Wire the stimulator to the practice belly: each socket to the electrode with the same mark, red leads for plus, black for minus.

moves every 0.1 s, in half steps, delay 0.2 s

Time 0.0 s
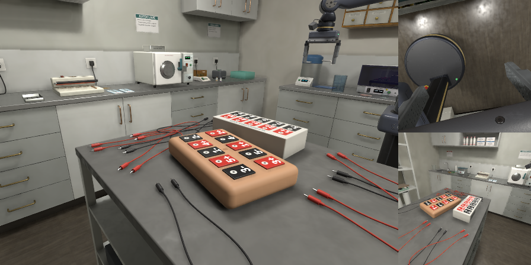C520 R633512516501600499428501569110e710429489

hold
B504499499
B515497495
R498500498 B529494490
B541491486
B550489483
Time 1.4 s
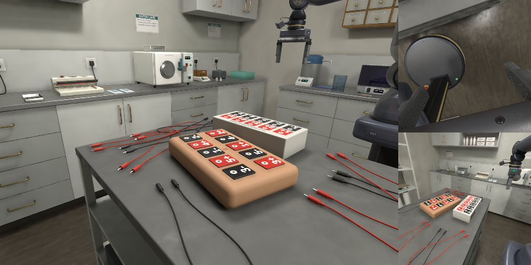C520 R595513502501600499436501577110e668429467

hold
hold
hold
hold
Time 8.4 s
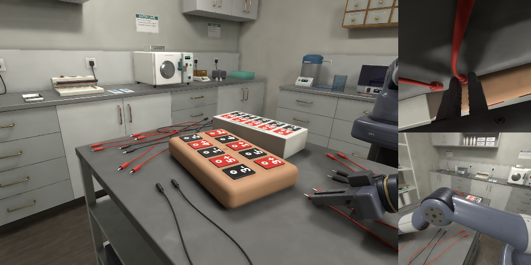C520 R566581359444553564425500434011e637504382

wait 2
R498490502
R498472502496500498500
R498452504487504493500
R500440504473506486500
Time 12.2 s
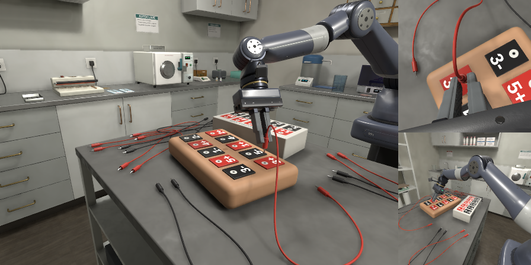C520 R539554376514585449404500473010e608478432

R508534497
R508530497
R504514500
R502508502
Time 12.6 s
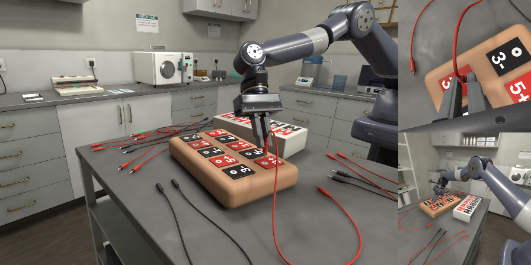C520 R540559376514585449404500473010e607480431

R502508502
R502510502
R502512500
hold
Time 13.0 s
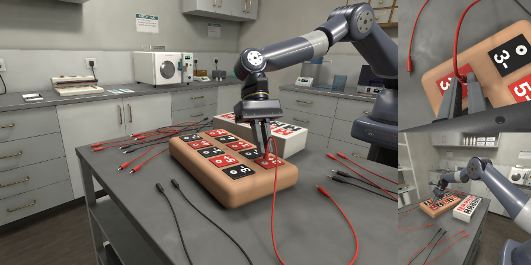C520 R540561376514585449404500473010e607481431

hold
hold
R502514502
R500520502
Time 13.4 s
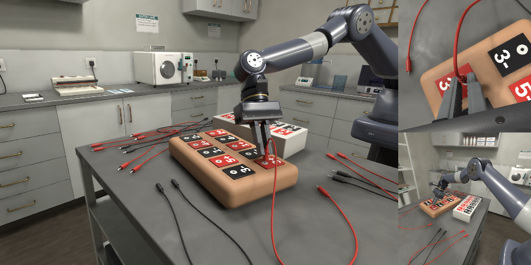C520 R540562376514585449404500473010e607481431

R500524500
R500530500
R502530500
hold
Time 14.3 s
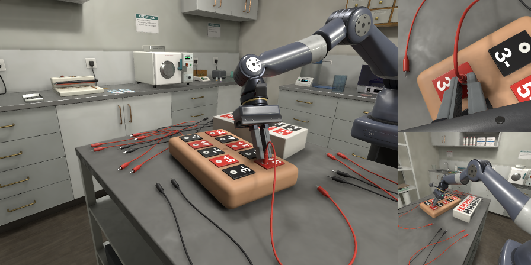C520 R540564376514584448404500473010e606482431

R500496502
hold
hold
R500496502500500500518
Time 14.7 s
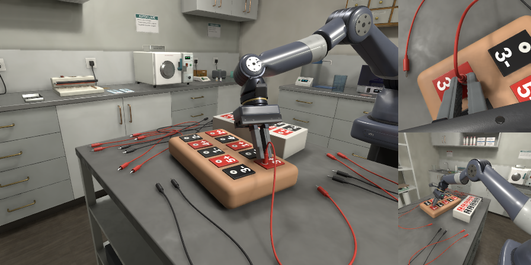C520 R540564376515585449404500473010e606482431

hold
R502496502
hold
R502498500
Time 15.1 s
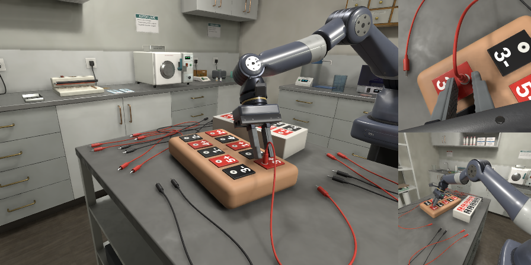C520 R540564376515585449404500473028e606482431

hold
R502494504500500500505
R499482510
R501470516
R509462517
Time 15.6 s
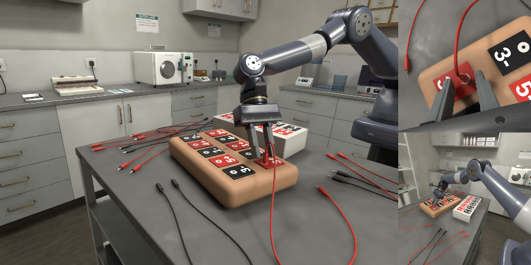C520 R540562377515585449404500473033e607481432

R521460510508500505500
R535468495523498510500
R546478482533496513500
R548486476535496515500
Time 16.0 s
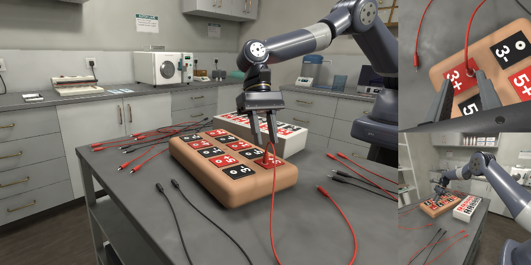C520 R544554378512589456404499473033e612472431

R546488476535496515500
R546490476535494513500
R546494474535494513500
R546494474533496515500
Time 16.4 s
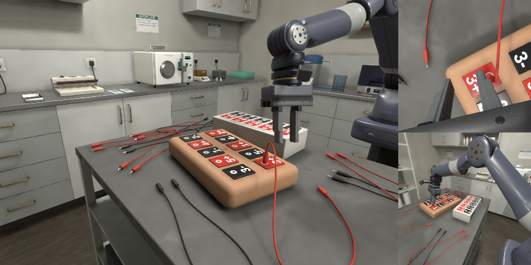C520 R554552373503598481405497468033e622464422

R548496472533496515500
R546496474535496515500
R546500474535496515500
R546502472533496515500
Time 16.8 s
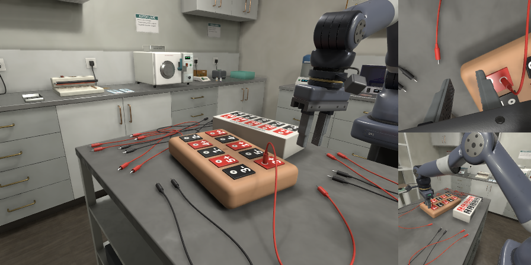C520 R564551366492599507407495464033e630462412

R546506472535496513500
R544510474535496513500
R540518477535496515500
R538526479533496515500
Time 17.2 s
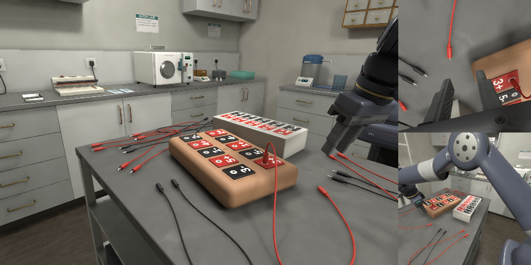C520 R574553360481593532409495459033e637466401

R530536482533496513500
R521542488535496513500
R512548495535496515500
R506550499533496515500
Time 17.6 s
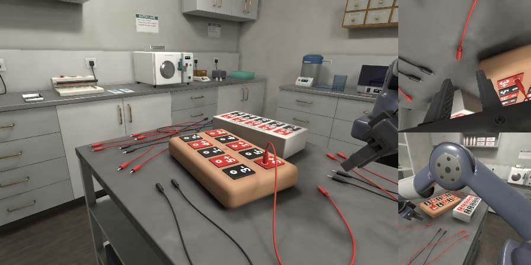C520 R580561356470579554411497455033e640479389

R502544500533496515500
R500534500535496515500
R502522500527496510500
hold
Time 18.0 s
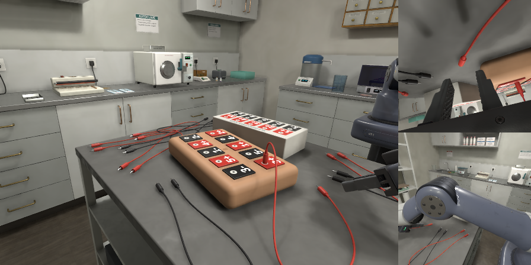C520 R581570355460558571413499451033e642499380

hold
hold
R500500502500500500500
hold
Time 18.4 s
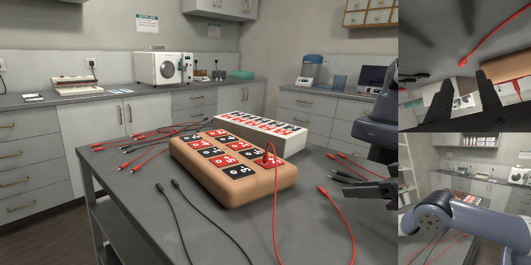C520 R581571355458553574413500451033e642503379

hold
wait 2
R498498504
hold
hold
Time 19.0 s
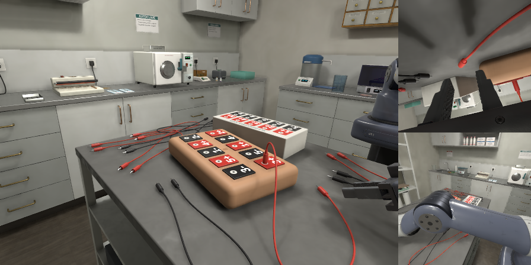C520 R581572355458553574413500451033e642504379

hold
R487504531
R473510556
R473514558500502500500
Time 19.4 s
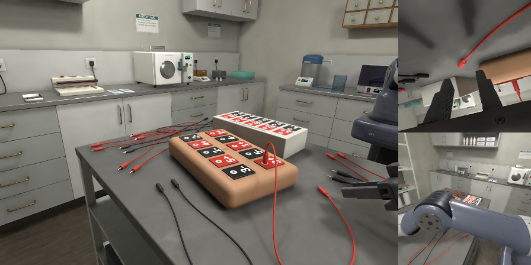C520 R580572356458553574413500451033e641502380

R480520545
R486526529
R490530519
R497526510
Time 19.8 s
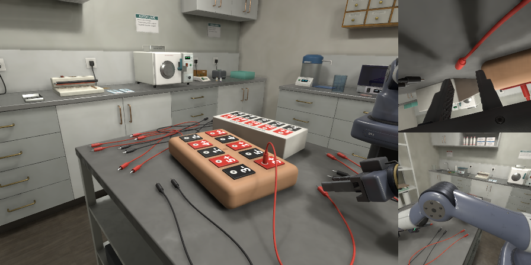C520 R575576366459553574413500451033e637498383

R500514504
R502506502
R502502502
R502502502500500500467
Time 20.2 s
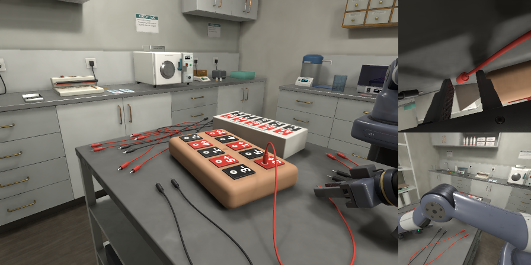C520 R574580368459553574413500451033e637501383

hold
hold
hold
hold
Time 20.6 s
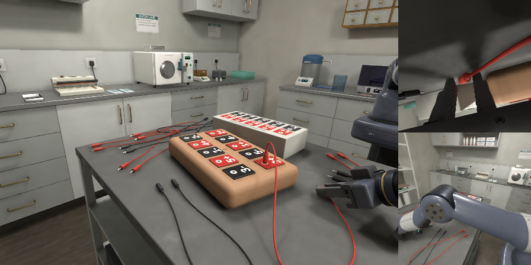C520 R575580368459553575412501452015e637501383

hold
hold
hold
R498478502
R498452502496500500500
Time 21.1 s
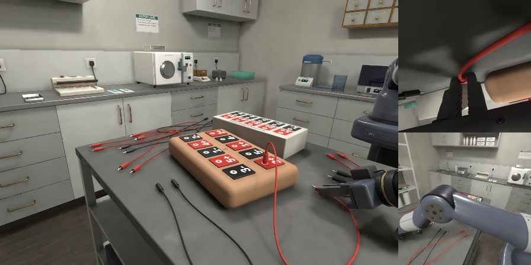C520 R575580368459553575412501452010e637501383

R500422504487500493500
R500406506475500486500
R499396508469502483500
R499398508469502483500
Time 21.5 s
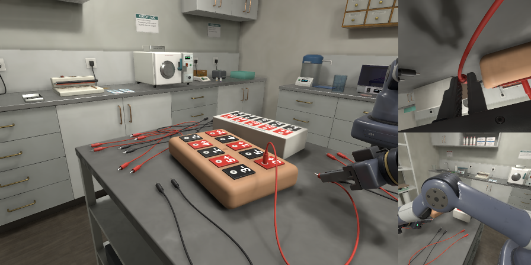C520 R574566368462562569413500451010e638485388

R497398512469500483500
R494404522471500484500
R486412543471500484500
R479426562469500483500
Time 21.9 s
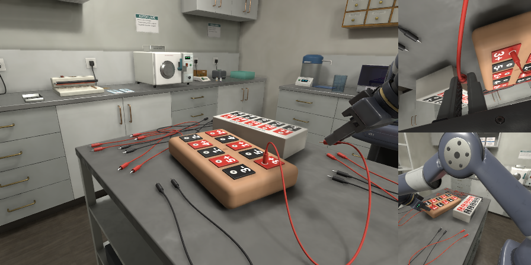C520 R573544370471580552412500452010e640464401

R473450580469500483500
R470470590471502486500
R470486598471502486500
R468496600471500484500
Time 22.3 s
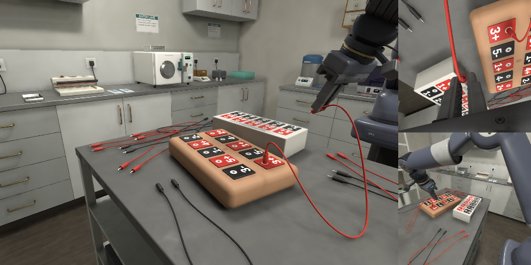C520 R568532386482593532412500453010e640449419

R468502600471500484500
R468502600469500483500
R470502598471500486500
R468502598471500486500
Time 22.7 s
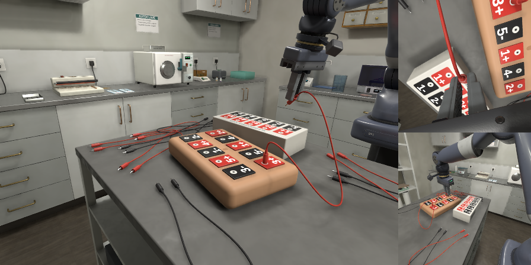C520 R560532411496600507412500453010e636445435

R470502596471500484500
R470504598471500484500
R470512598471500484500
R470520592469500483500
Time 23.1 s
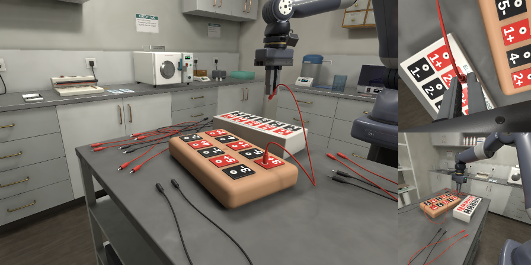C520 R552533432508598485412500453010e629447449

R475542578469500483500
R483562561471500486500
R491568533471500486500
R499558510473500486500
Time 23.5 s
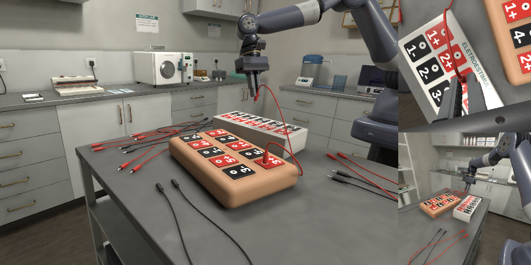C520 R547542446518592465411500453010e617459462

R502532498483500491500
R502508498
hold
hold
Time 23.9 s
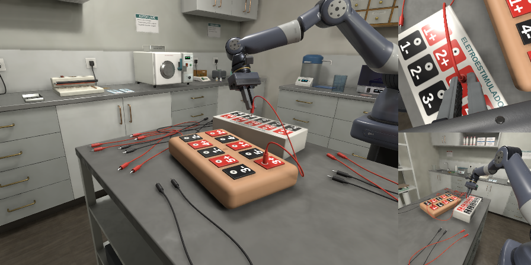C520 R547550447525585453411500453010e611467467

hold
hold
R504500498
R504500496
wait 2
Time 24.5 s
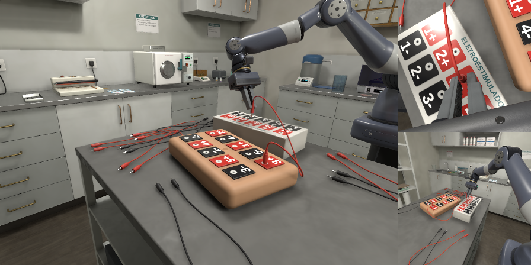C520 R547550447525585453411500454010e611467466

hold
R500516500
R498534498
R498530498
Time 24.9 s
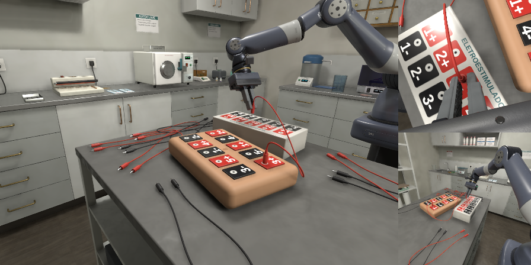C520 R547551447525585453411500454010e610467466

R500516500
R502508500
R502508500
R502508500
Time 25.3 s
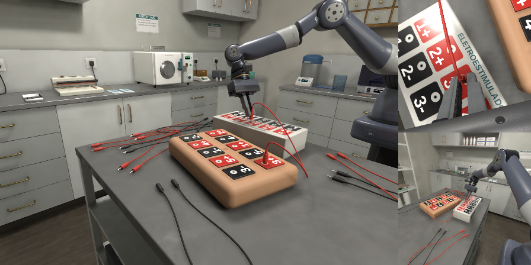C520 R547556447525585453411500454010e609470466

R502510500
hold
hold
R502502500500500500500
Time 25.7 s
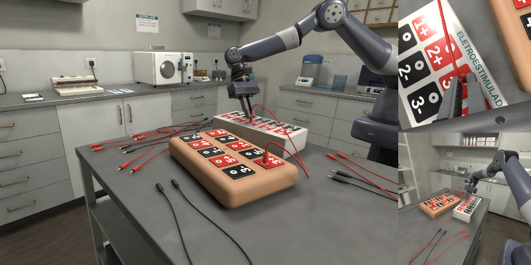C520 R547558447525585453411500454010e608471466

hold
R502504500
R502510500
R502516500
R502520500
R502524502
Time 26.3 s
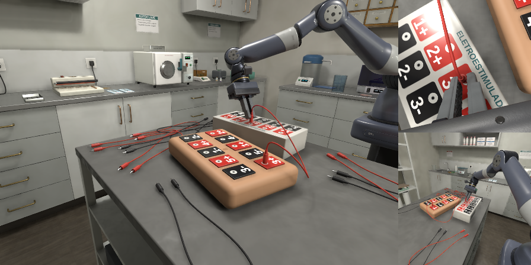C520 R547559447525584453411500454010e608471467

R502520500
R502516500
hold
hold
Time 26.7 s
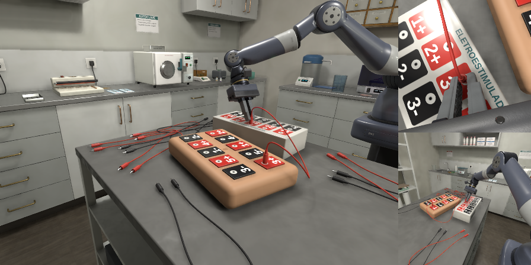C520 R547560447525584452411500454010e607472467

R502508500
R502502500
R502498500
R502494500
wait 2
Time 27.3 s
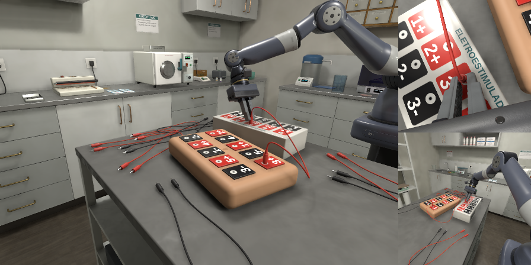C520 R547560447525585453411500454010e608472467

R502494502500500500518
hold
hold
hold
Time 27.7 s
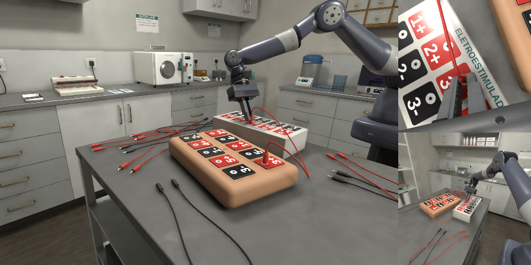C520 R547560447525585453411500454017e608471466

hold
hold
R500490504
R495472514
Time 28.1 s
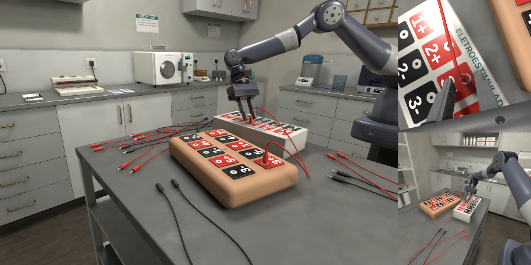C520 R547560447525585453411500454028e608472467

R505458506
R528454482
R546460458506500504500
R557474441519498514500
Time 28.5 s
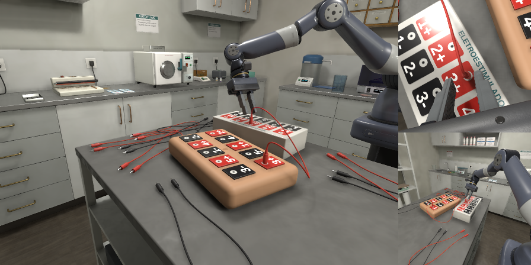C520 R548552447525585453411500454028e611467466

R560486433529496518500
R562492431530494521500
R560496433530494521500
R560494433530496523500
